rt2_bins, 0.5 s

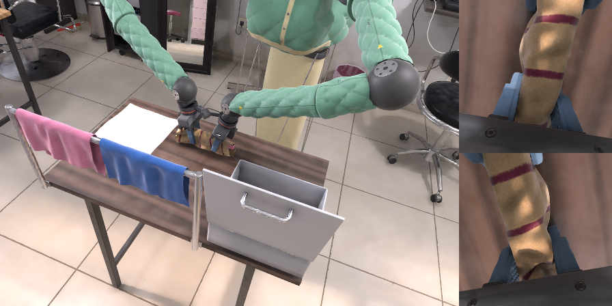R 586 -33 792, -6 22 -97, 97 22 -1, 33. L 564 55 792, 7 -21 -97, -97 -23 -2, 32. Camera 1330 587 1653, -62 -38 -69, -60 80 10

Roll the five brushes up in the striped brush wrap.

0 128 129 130 128 128 129 180 128 127 130 128 128 129 183
